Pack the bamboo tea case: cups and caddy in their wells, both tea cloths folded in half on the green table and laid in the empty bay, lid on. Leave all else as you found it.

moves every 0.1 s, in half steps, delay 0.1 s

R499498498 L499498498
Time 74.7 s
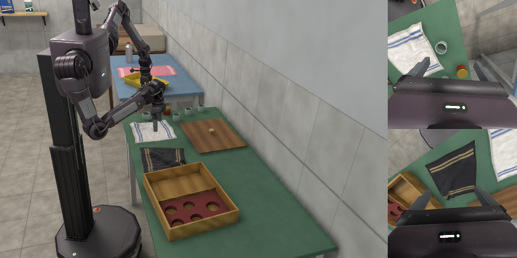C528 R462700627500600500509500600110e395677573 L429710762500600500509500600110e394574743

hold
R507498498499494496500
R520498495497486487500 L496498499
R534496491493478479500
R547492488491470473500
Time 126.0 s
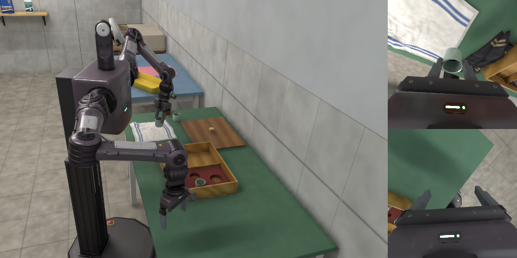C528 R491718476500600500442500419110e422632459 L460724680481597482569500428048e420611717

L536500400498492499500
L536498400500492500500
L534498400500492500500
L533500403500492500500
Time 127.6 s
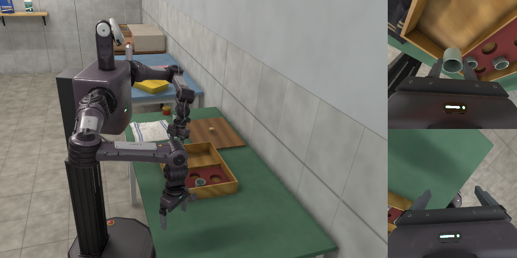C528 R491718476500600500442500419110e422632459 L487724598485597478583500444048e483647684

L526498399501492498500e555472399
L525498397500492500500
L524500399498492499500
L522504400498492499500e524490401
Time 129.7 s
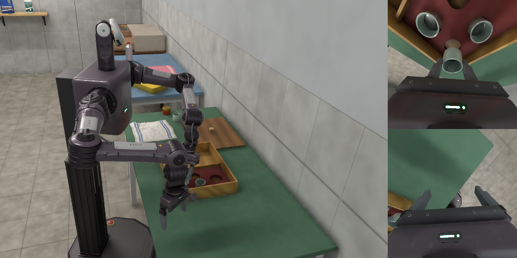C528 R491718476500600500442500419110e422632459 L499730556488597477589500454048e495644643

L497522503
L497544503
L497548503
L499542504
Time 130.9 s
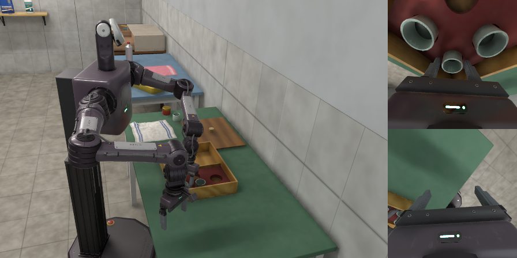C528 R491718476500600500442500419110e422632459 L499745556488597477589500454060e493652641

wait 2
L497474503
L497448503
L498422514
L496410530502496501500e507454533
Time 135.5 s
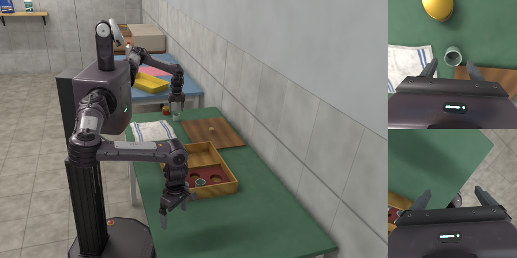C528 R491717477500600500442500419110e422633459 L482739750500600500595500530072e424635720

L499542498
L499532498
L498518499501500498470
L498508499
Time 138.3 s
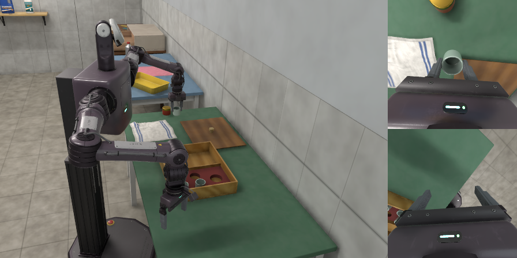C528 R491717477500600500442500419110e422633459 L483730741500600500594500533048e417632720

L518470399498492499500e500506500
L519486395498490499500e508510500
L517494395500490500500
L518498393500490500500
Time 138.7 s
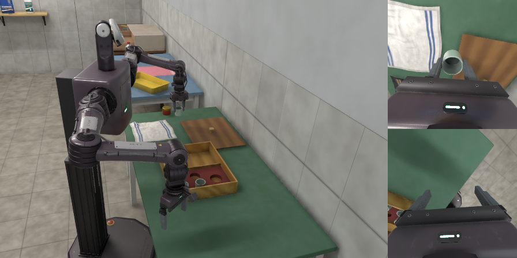C528 R491718477500600500442500419110e422633459 L488724719500600500592499540048e418633720

L518498393498490499500
L518498393498490499500
L518500393500492500500
L520500393499492502500
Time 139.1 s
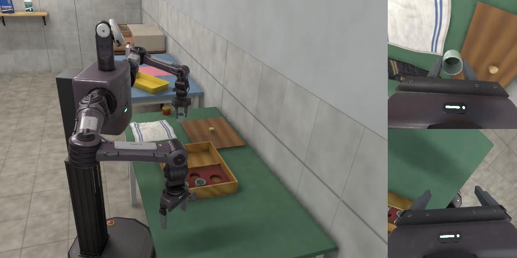C528 R491718477500600500442500419110e422633459 L492724698501600500589499546048e424634720

L519498395498490501500
L517498395498490499500
L517498395500490500500e586508476
L517498395500490500500e590508467
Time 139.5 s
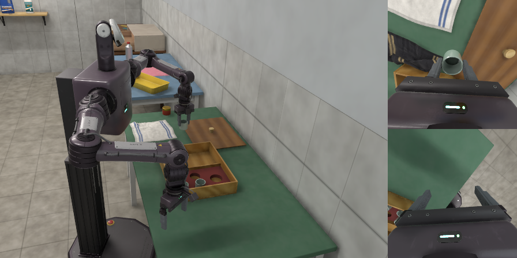C528 R491718476500600500442500419110e422633459 L497724672500600500585500552048e444637716

L520498393500490500500e595504458
L518500393498490499500e595490450
L520498393498490499500e596476440
Re506500502 L517498395500490500500e593468428
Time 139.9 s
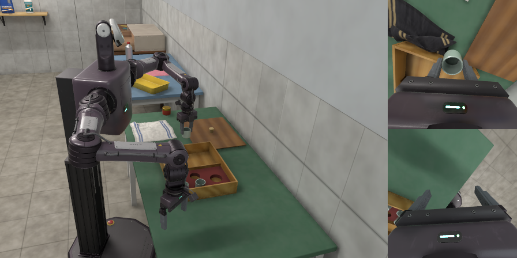C528 R491718476500600500442500419110e422633459 L501724648500600500581500559048e465635705

L517498395500490500500e590460415
L519498397500490500500e578466414
L519498397499490498500e567486411
L517498395498490499500e559492407
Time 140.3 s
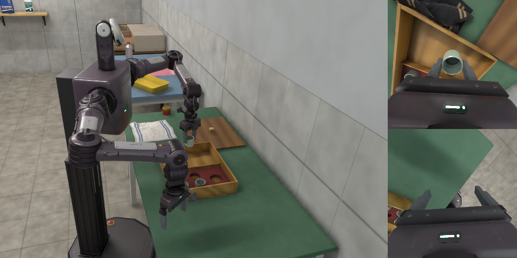C528 R491718476500600500442500419110e422633459 L506724625500600501576500565048e483629686

L517498395498492499500e552482396
L519502397500492500500e544492396
L519504397500490500500e534510400
L518512399498490499500e526518399
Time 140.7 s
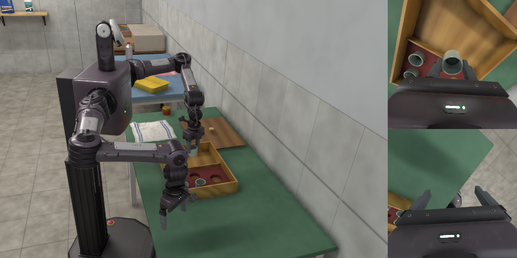C528 R491718476500600500442500419110e422633459 L511724601500600501571500570048e493628664

L515522411499492498500
L509526438499494498500
L504526470
L500518492
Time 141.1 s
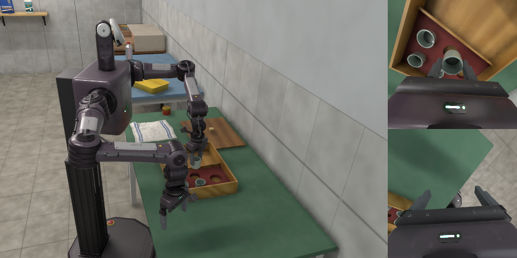C528 R491718476500600500442500419110e422632459 L513729584500600501568499574048e495631650

L498508499
hold
hold
hold
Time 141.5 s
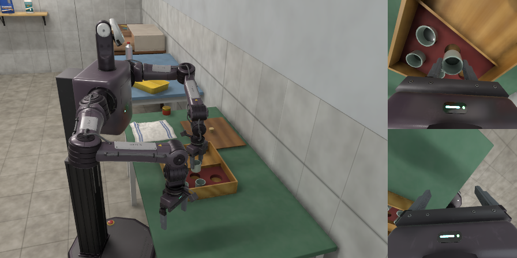C528 R491718476500600500442500419110e422632459 L514731583501600500567500574048e495633649

L499498502
L499502502
L497522503
L495542505499500502500
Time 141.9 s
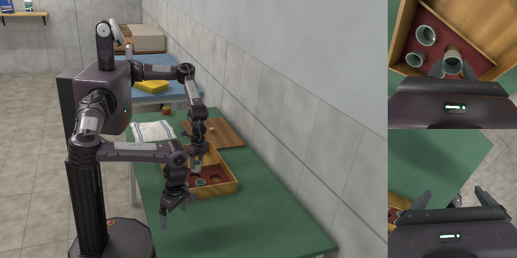C528 R491718476500600500442500419110e422632459 L514732583501600500567500574048e495635648

L495546505
L497542503
L498534501
L498526501500500500512
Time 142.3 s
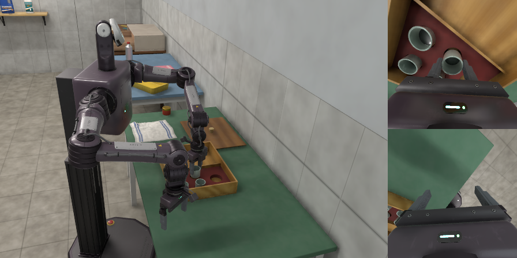C528 R491718476500600500442500419110e422632459 L514741583499600500567500574048e495639647

L498516501
hold
L499500504
hold
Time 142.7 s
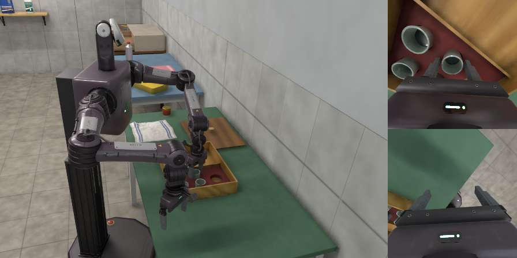C528 R491718476500600500442500419110e422632459 L514745583499600500567500574060e495642646

hold
L498498501
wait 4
L498500506e501496496
Le502496494
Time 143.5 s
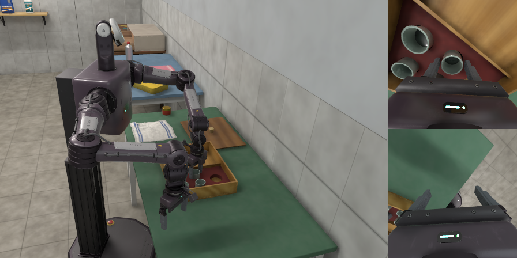C528 R491718476500600500442500419110e422632459 L514745583499600500567500574060e495642646

L497498503
hold
hold
L499474502
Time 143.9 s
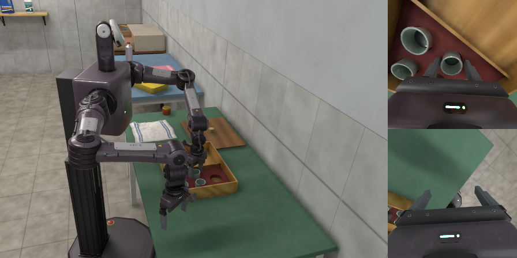C528 R491718476500600500442500419110e422633459 L513745584499600500567500574060e495641646

L498448506
L494426521499496498500
L486420544499494498500
L478446579499488498500e487466582
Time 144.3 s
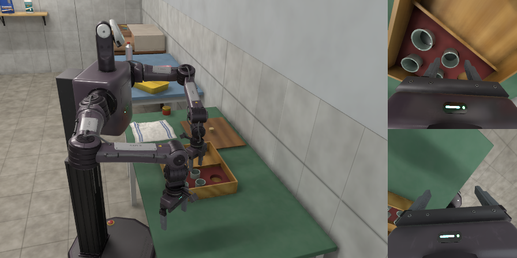C528 R491718476500600501442500419110e422633459 L513733586501600499566500575060e495636651

L472482606499484498503e478484602
L468498620497482497500e464496613
L468500622497482497505e451494615
Re506500502 L468500622499480498500
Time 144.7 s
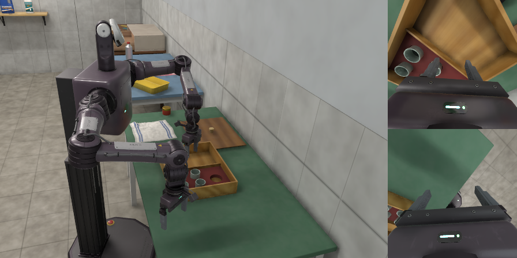C528 R491718476500600500442500419110e422633459 L506729613503600498555500584065e486630680

L467498617499480498500
L466498619497482495500
L466502621499482496500
L468500622499482496500
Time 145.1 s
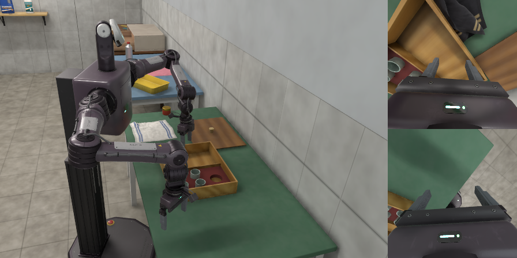C528 R491718476500600500442500419110e422633459 L499729639507600497542500591065e467631704

L468500622499480496504
L468500622499480496500
L468500620499482496505
L468498620499482496500
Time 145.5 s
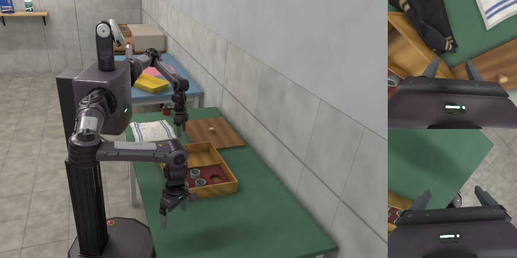C528 R491718476500600500442500419110e422633459 L492729666511599497529500596070e436635718

L468498620499480496500
L468500620499480496500e382522500
L468500620501480496503e396522492
L468500620501482496500e413518486
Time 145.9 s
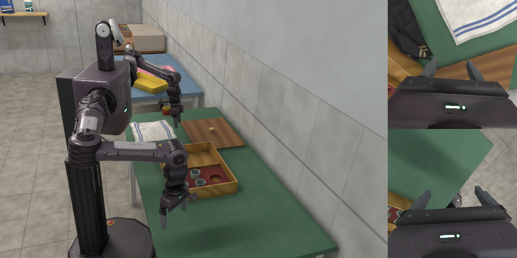C528 R491717477500600500442500419110e422632459 L485729692515599498514500599073e409640719

L468500620501482496500
L468500620499480496500
L466498619499480496503e454504485
L468498620502482494500e466508486
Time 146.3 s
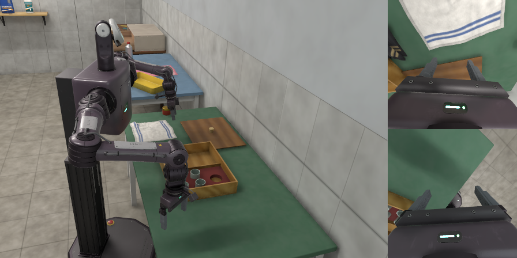C528 R491718477500600500442500419110e422633459 L478729719518598499500501600076e395642715

L468498620502482494500e481502493
L469500618501480496500e492496498
L466500619503480497503
L469498618504482495500e506502502
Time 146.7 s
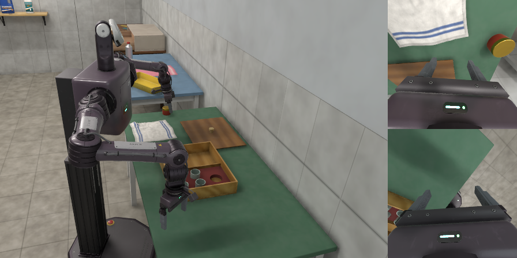C528 R491718477500600500442500419110e422633459 L473729742521598502487501599079e392642714

L467500617502482494500
L469506612501482496500
L474514601503484497500
L482520572503488497500
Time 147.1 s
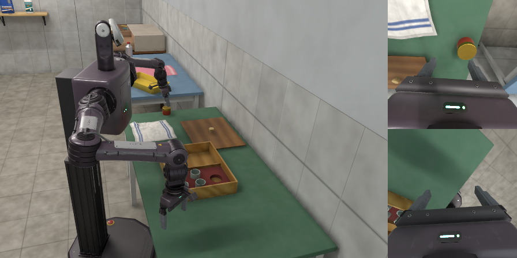C528 R491717477500600500442500419110e422632459 L465731770524597506473501596079e398641717

L487522540502492499500
L493514517
hold
hold
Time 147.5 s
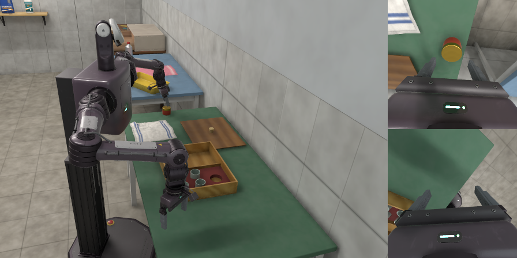C528 R491717477500600500442500419110e422632459 L464734776524597508470500595079e401641717

hold
hold
hold
L499498496
L500500494
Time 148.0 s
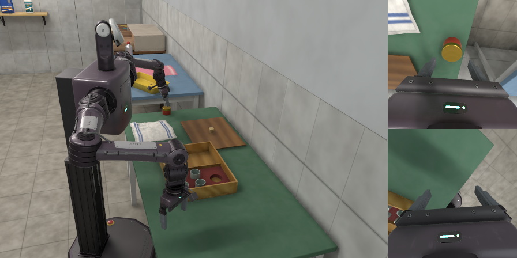C528 R491717477500600500442500419110e422632459 L464734776524597508470500595079e401641717

hold
hold
hold
L497512497
L495528496
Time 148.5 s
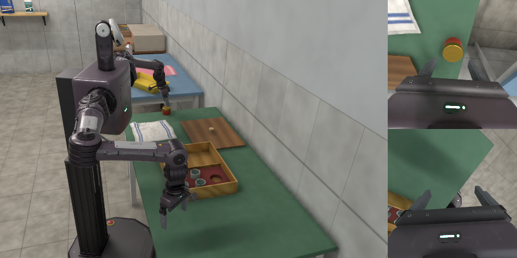C528 R491717477500600500442500419110e422632459 L464735775524597508470500595079e401642717

L497540497499500498500
L499544498e513516499
L499536498e512516501
L499524498500500500471
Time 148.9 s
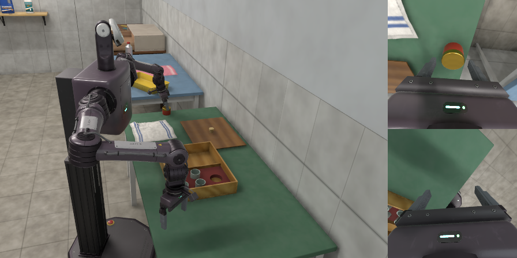C528 R491717477500600500442500419110e422632459 L464744775525597507470501595079e403645718

L496512499
hold
L499498498
hold
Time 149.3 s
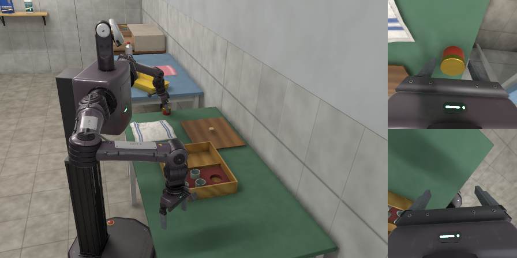C528 R491717477500600500442500419110e422633459 L464747775525597507470501595069e404645718

hold
hold
hold
hold
L499484498
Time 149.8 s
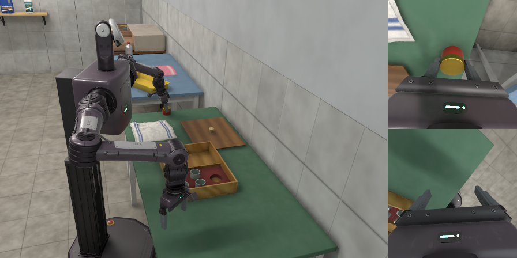C528 R491717477500600500442500419110e422633459 L464747775525597507470501595059e404645718

L499466496
L502440486500502500500
L509420469500504500500
L517420447500506500500
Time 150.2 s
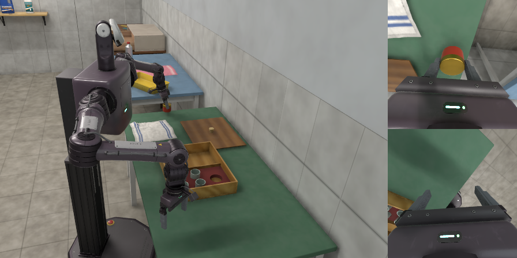C528 R491717477500600500442500419110e422633459 L465735772525597507471500596059e398642717

L527432427500508500500e464496488
L534454410500510500500e474504490
L538474401500512500500e483504493
L539488399500512500500e489506495
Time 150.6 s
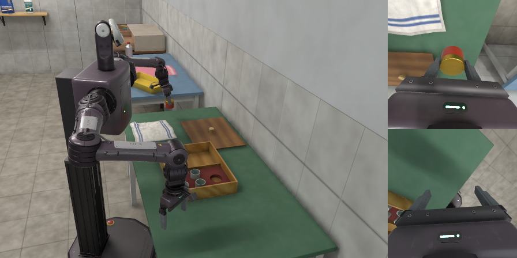C528 R491717477500600500442500419110e422632459 L472724753525597506478500598059e392642714

L537496398498512499500e495510496
L537498398498512499500
L539498399500512500500
L537500396500512500500
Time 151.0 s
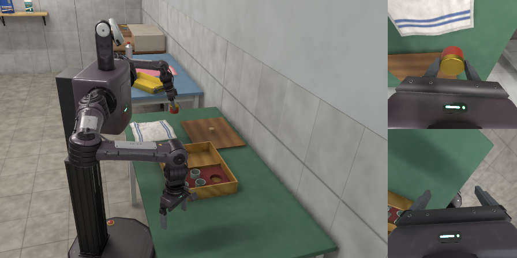C528 R491717477500600500442500419110e422632459 L481724731525597504487500599059e392643714

L537500396498512499500e530504511
L537498398498512499500
L537496398501512498500
L537498398500514500500
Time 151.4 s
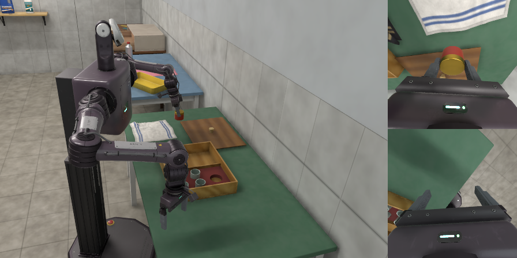C528 R491718477500600500442500419110e422632459 L489724711526597502495500600059e397643716

L537498398498512499500
L537500398498512499500e577488513
L537500398500512500500e591488509
L538498401500512500500
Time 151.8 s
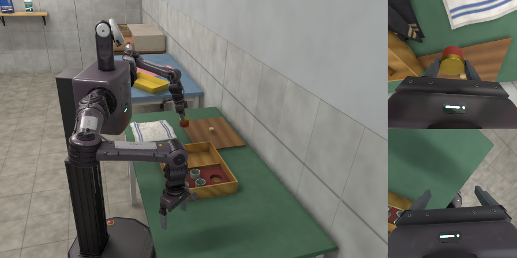C528 R491718477500600500442500419110e422632459 L499724685526597499505500600059e417639720

L537498398500512500500
L537498398500512500500
L537498398498512499500
L537498398498512499500
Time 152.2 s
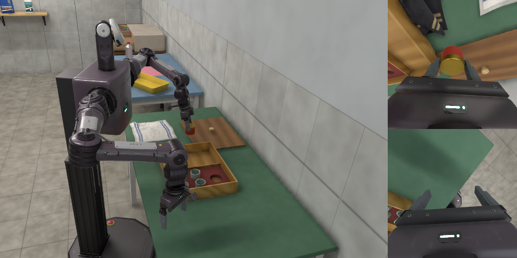C528 R491718476500600500442500419110e422632459 L507724663525597497514500599059e442634717

L537498398500512500500
L537498398500512500500e610476440
L536498400499512498500
L536496400501512498500
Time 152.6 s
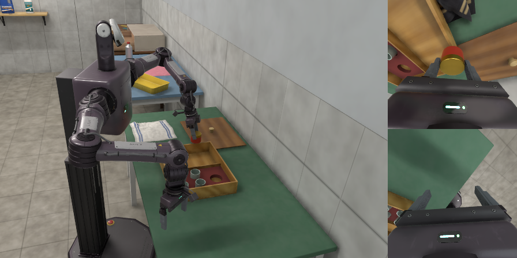C528 R491718476500600500442500419110e422632459 L515724643525597495522500598059e461630708

L537498398500512500500
L536498400498512499500
L536498400498512499500e566494413
L536498400500512500500
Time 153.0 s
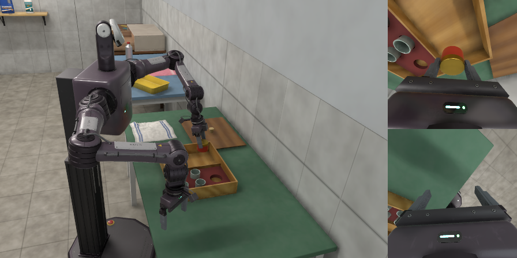C528 R491718476500600500442500419110e422633459 L524724620524597492531500595059e479629692

L538498401500512500500
L536500402498512499500
L536502402499512498500
L535510404501512498500e528510400
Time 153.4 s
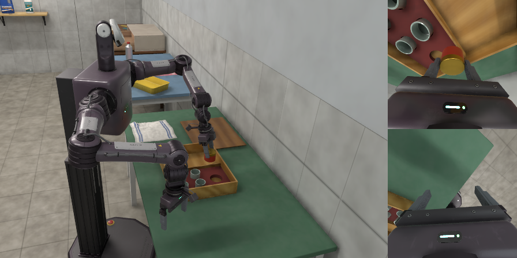C528 R491718476500600500442500419110e422632459 L534725595523597490540500591059e492630666

L533514412501512498500e522514400
L524520438498508499500e511520430
L511524468498504499500e505520460
L503518490e502514478
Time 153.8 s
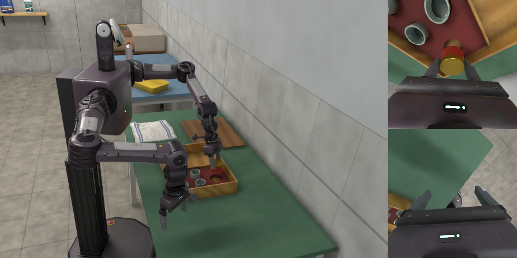C528 R491718476500600500442500419110e422632459 L539730580523597489546500589059e495634651

L501506498
hold
hold
hold
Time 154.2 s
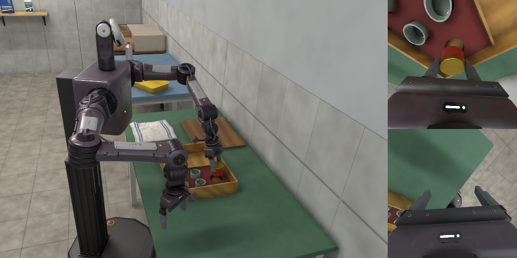C528 R491718476500600500442500419110e422632459 L540731579523597488546500589059e495634650

hold
hold
L498498508
hold
hold
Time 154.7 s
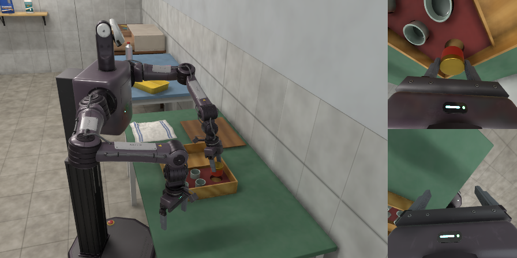C528 R491718476500600500442500419110e422632459 L540731580523597488546500589059e495634650

L497498503
hold
hold
L501514502
L507538504
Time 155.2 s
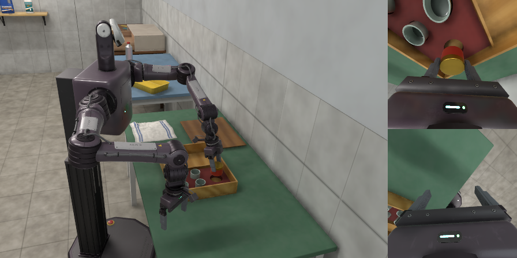C528 R491718476500600500442500419110e422632459 L540732580523597488546500589059e495635650

L505548504
L501544502498500499500
L499536504
L499532504500500500510
